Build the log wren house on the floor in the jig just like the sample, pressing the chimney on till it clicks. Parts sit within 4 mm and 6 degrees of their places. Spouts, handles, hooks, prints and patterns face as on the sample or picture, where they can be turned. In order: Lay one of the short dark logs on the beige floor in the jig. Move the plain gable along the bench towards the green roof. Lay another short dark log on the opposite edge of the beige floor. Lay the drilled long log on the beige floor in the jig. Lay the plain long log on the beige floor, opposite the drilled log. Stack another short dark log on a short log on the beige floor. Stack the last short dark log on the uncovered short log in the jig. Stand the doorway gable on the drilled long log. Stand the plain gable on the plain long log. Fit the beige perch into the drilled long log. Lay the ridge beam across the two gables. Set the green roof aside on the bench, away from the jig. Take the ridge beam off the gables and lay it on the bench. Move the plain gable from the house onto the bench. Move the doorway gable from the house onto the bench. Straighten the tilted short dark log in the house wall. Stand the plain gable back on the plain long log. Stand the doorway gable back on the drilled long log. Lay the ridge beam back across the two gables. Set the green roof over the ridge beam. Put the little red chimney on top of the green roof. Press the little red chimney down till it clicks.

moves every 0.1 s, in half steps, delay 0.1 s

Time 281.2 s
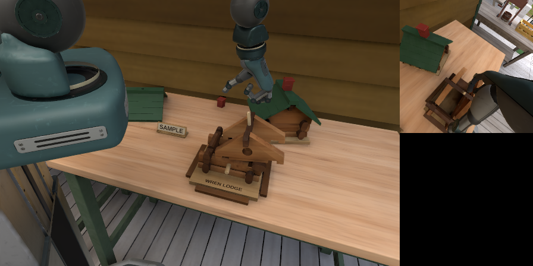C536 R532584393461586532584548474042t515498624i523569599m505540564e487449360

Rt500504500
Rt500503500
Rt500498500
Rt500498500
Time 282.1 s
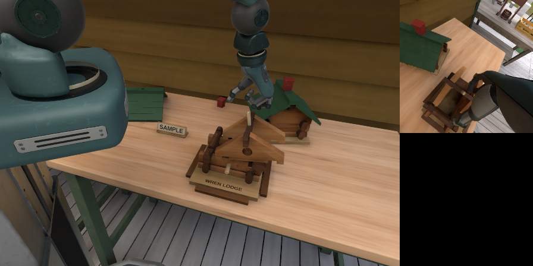C536 R532586393461586532584548473018t513522627i523569599m505540564e489451361

Rt501509499
Rt501503500
Rt500499500
hold
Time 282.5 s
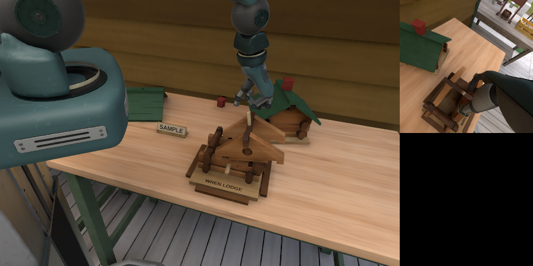C536 R532586393461586532584548473006t514534626i523569599m505540564e489451361

Rt500500499
Rt501503499
Rt501506499
Rt501506499
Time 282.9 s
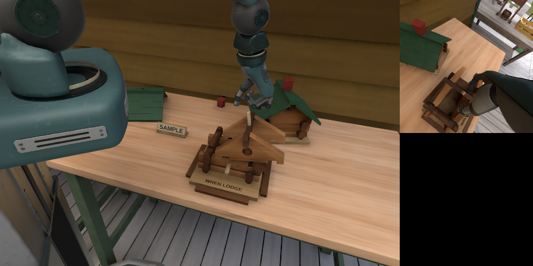C536 R532586393461586532584548473004t514535625i523569599m505540564e489451361

R502508500500498500500t500502499
R504518498
R508534498t500501499
R510548498t501503499
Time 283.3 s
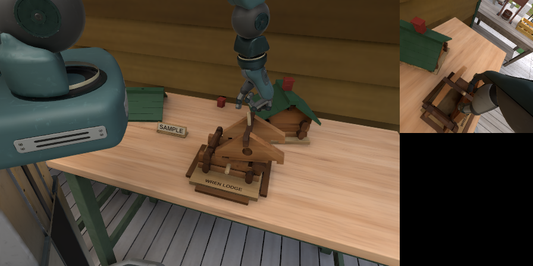C536 R533589393461586532584548474002t515538624i523569599m505540564e490452361

R510556496500500498500
R510556496
R508548496
R506538498
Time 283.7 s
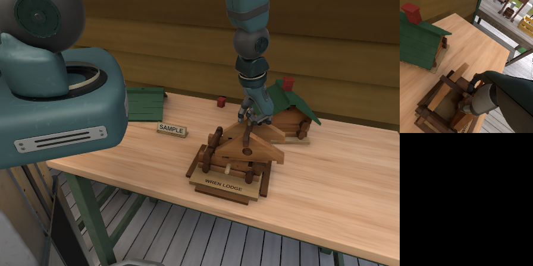C536 R535601392461587532584547474000t516541624i523569599m505540564e500461365

R502524498t500499500
R500512500
R498504500
hold
